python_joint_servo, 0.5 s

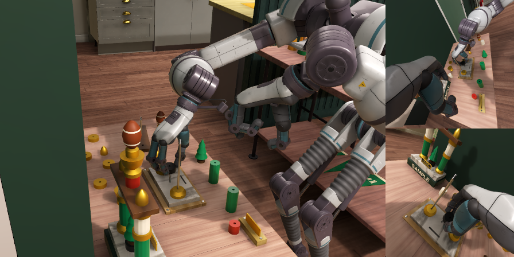R joints 91 23 -68 106 34 -85 56, 738 85 85, 0 0 -100, 97 26 0, 30, tips 21 31 153, 34 81 155, 9 83 155. L joints 87 70 -35 109 100 -79 -21, 657 360 296, -1 -1 -100, -57 82 0, 33, tips 24 -21 138, 23 -95 139, 9 -54 93. Torso joints 379. Base. Camera 1096 944 698, -39 -79 -47, -91 41 6
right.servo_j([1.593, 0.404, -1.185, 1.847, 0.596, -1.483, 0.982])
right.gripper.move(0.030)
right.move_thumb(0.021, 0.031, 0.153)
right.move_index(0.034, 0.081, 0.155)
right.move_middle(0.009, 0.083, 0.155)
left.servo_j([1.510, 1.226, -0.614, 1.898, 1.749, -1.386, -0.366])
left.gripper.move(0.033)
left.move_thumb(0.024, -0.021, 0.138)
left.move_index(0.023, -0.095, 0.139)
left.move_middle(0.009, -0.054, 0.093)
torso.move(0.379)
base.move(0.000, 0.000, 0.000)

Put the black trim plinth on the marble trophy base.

right.servo_j([1.580, 0.399, -1.208, 1.830, 0.573, -1.453, 0.993])
right.gripper.move(0.016)
right.move_thumb(0.023, 0.047, 0.150)
right.move_index(0.033, 0.073, 0.153)
right.move_middle(0.009, 0.076, 0.152)
left.servo_j([1.510, 1.225, -0.614, 1.896, 1.749, -1.387, -0.367])
left.move_middle(0.009, -0.055, 0.092)
